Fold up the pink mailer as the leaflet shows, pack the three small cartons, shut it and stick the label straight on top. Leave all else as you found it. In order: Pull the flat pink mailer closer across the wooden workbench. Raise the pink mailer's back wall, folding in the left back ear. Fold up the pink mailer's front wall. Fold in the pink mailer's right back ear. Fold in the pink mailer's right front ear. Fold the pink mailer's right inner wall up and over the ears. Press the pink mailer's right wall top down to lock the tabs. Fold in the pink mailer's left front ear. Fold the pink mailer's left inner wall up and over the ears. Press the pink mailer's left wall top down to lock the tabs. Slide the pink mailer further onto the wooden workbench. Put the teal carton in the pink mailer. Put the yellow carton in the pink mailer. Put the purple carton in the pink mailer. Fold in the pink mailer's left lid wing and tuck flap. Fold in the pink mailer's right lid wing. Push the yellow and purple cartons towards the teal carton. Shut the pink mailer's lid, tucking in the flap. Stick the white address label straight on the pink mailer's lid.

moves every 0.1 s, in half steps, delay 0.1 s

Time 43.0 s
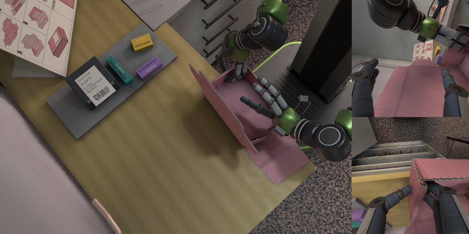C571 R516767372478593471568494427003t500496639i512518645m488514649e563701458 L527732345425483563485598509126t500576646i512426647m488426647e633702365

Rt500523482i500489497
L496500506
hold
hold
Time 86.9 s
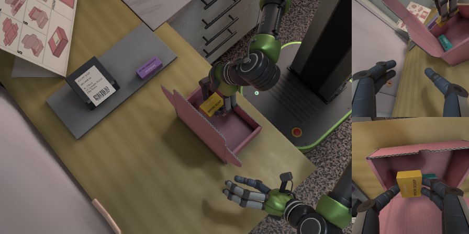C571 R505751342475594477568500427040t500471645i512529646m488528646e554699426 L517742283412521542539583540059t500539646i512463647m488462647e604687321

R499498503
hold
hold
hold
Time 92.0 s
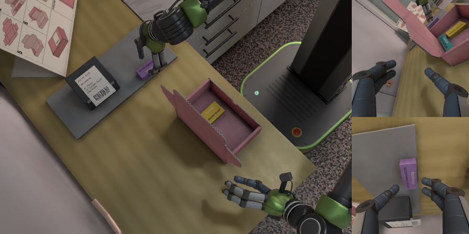C571 R455760381473594478563500422046t500468645i512531646m488531647e547700436 L517742283412521542539583540059t500539646i512463647m488462647e604687321

R503534501t500505500i500496500m500495500
R501522502t500505500i500496500m500495500
R501512502t500505500i500496500m500495500
R501502502t500499500i500496500m500499500
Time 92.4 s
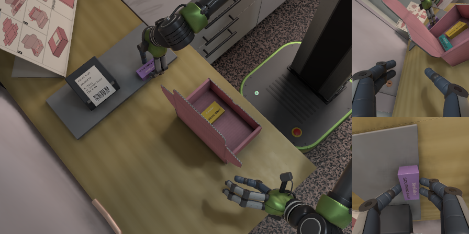C571 R455768381473594478563500422034t500474645i512526646m488525647e546700435 L517742283412521542539583540059t500539646i512463647m488462647e604687321

Rt500499500i500496500m500501500
R503480501t500503499i500499500m500498499
R503446501t500508498i500498499m500495499
R529422498500498500500t500511497i500496498m500493498
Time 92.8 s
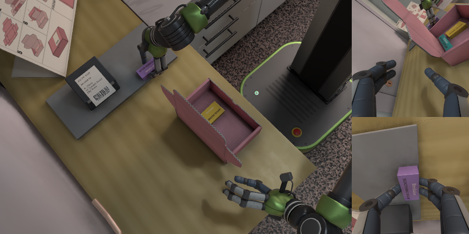C571 R456766381473594478563500422033t500475645i512524647m488524646e546700435 L517742283412521542539583540059t500539646i512463647m488462647e604687321

R578416492500494500500i500494498m500493498
R616434474500492500500t500508498m500492498
R631456449500492500500
R621478425
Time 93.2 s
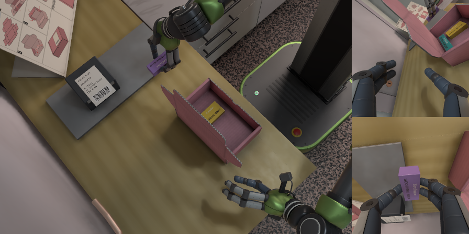C571 R469753378474594477565500424031t500477645i512525646m488524646e553702440 L517742283412521542539583540059t500539646i512463647m488462647e605687321

R609492408
R600498397499498498500
R598500391
R602500390499498498500
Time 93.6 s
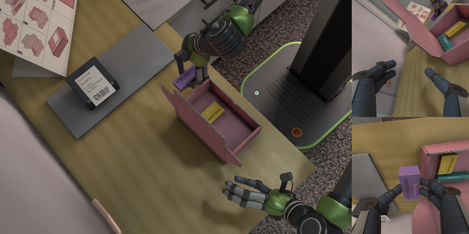C571 R489751361474594477567500425031t500477645i512525646m488524646e556702439 L517742283412521542539583540059t500539646i512463647m488462647e604687321

R607498386
R612498382
R615498378499498498500
R595498401
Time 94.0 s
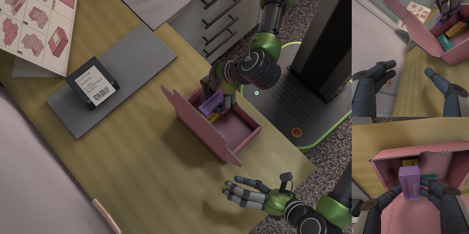C571 R508751341474594477567500426031t500477645i512525646m488524646e555700427 L517742283412521542539583540059t500539646i512463647m488462647e604687321

R557498440
hold
hold
hold
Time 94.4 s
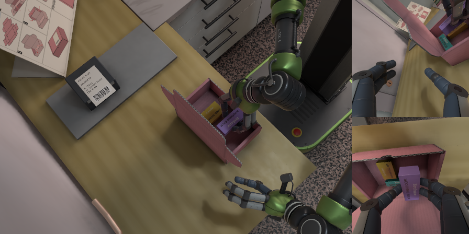C571 R517751330474594477567500426031t500477645i512525646m488524646e556696416 L517742283412521542539583540059t500539646i512463647m488462647e604687321

hold
hold
R500530504500498500500
R500564506
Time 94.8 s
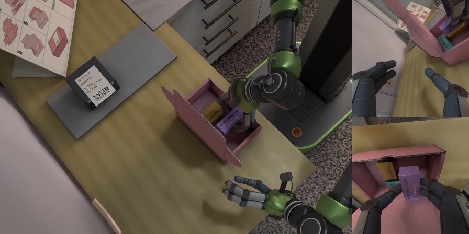C571 R517752330475594477568500426031t500477645i512525646m488524646e556696416 L517742283412521542539583540059t500539646i512463647m488462647e604687321

R499586509
R500584506498498501500
R500566504
R501546504
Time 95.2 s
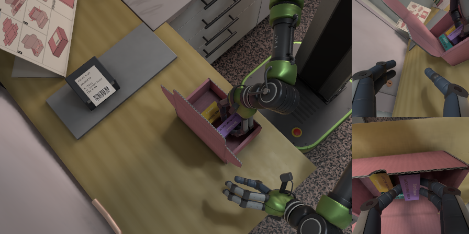C571 R517764331475594477568500427031t500477645i512525646m488524646e556696415 L517742283412521542539583540059t500539646i512463647m488462647e604687321

R501524502
hold
hold
hold
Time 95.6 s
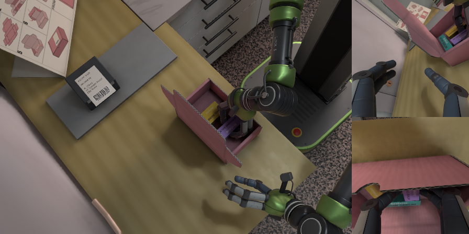C571 R517770331475594476569500427030t500477645i512524646m488524646e556696414 L517742283412521542539583540059t500539646i512463647m488462647e604687321

R500500504t500505499i500496499m500494499
R499492503t500502500i500498500m500498500
R501470504t500499500i500501500m500501500
R501442502t500498500i500502500m500502500
R501414502t500498500i500503500m500502500
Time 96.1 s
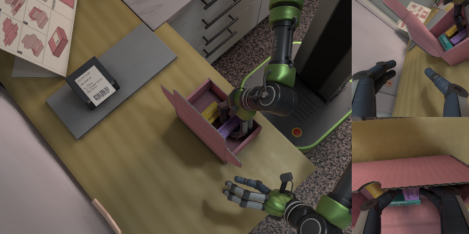C571 R517769331475594476569500427032t500476645i512525646m488525647e556696415 L517742283412521542539583540059t500539646i512463647m488462647e604687321

R500404504i500502500
R500430504t500498500i500500499
R501464504t500498500i500499500m500501500
R501490502t500498500i500500501
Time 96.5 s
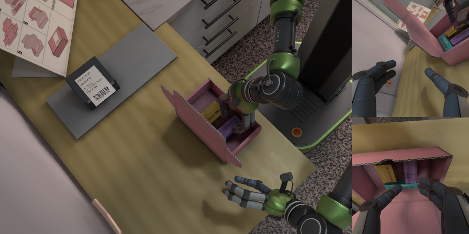C571 R517755331475594476569500427036t500474645i512527646m488526647e556697417 L517742283412521542539583540059t500539646i512463647m488462647e604687321

Ri500501501
Rt500499500
R504498505494498500500t500496500i500504500m500504500 L500498504
R528490511463488499500t500487500i500512500m500513500 L493498511
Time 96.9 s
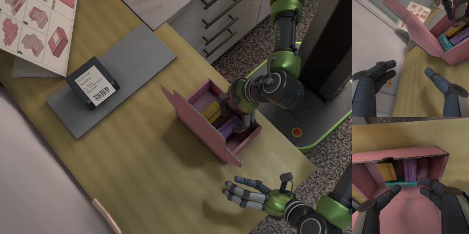C571 R517753331475594476569500427039t500472645i512527647m488527647e556697417 L517742283412521542539583540059t500539646i512463647m488462647e604687321

R554482518428474497500t500480500i500520500m500520500 L487498518
R567476526407466496500 L482496521
R569474530400462495500 L483494523
R562478528404466495500 L484496519
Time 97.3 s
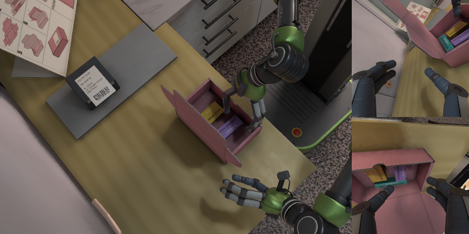C571 R524751332481580444577476440073t500455646i512544647m488544647e559702439 L515742284412521542539583540059t500539646i512463647m488462647e604688322

R553486523413468496500 L485498516
R543494518428474497500 L485500512
R535500515441478496500 L488500509
R526502512458484496500 L491498510
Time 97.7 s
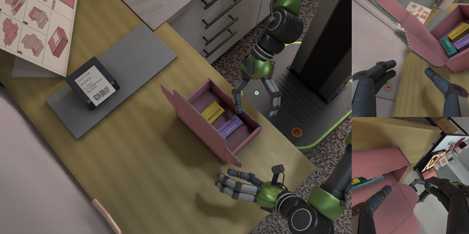C571 R534747335497540408584452476079t500451645i512548647m488547647e563700466 L512742288412521542539583540059t500539646i512463647m488462647e603688323

R519502510471488498500 L493498511
R508510505 L495498510
R503522501 L496498508
R497538497 L498498505500498500500
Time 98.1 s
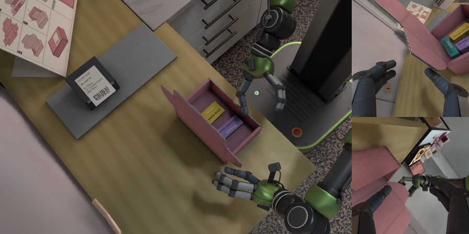C571 R538747336505521402585447493079t500451645i512548647m488547647e565699470 L511742289412521542539583540059t500539646i512463647m488462647e603688324

R493548492 L500498504
R493540494 L514500514504498499500
L528500524507498497500
Rt500493500 L537504535512498493500
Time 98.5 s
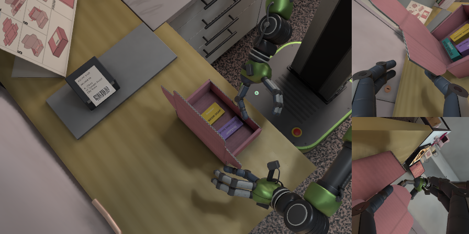C571 R537752334505519402585448495074t500457645i512548647m488547647e564700467 L511742290411521542538583541059t500539646i512463647m488462647e603689325

Rt500490500 L534504541516496492500t500500499
Rt500488500 L522506547520496490500
Rt500486500 L508506550524496489500t500502500
Rt500484500 L488504549524496491500t500503500
